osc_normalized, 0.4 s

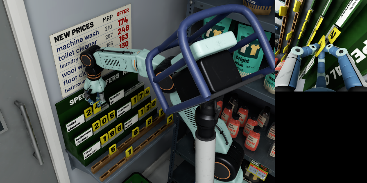R 555 114 1095, 2 1 -100, 100 -1 2, 2, tips 0 -12 146, 5 4 145, -7 5 145. Base. Camera -254 697 1954, 54 -56 -63, -73 -69 0

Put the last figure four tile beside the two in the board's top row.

[0.136, -0.075, -0.063, 0.006, -0.012, 0.002, 1.00, 0.000, 0.000, 0.000, 0.006, -0.007, 0.003, 0.000, 0.000, 0.000, 0.000, 0.000, 0.000]
